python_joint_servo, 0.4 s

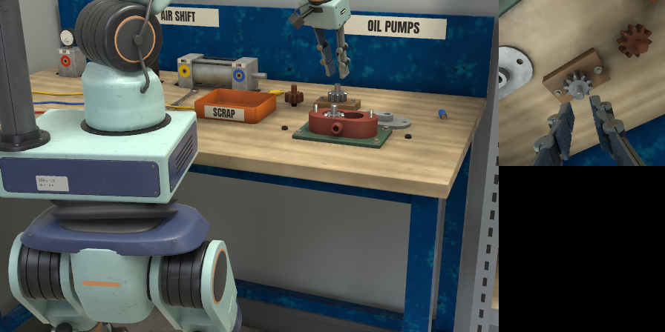R joints 43 38 16 91 -17 32 13, 578 -335 103, 32 -18 -93, 53 85 2, 25. Torso joints 357. Camera -1048 -367 487, 92 14 -36, 14 -99 -2
arm.servo_j([0.751, 0.657, 0.277, 1.587, -0.291, 0.559, 0.222])
arm.gripper.move(0.025)
torso.move(0.357)

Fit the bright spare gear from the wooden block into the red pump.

arm.servo_j([0.739, 0.679, 0.261, 1.598, -0.300, 0.523, 0.232])
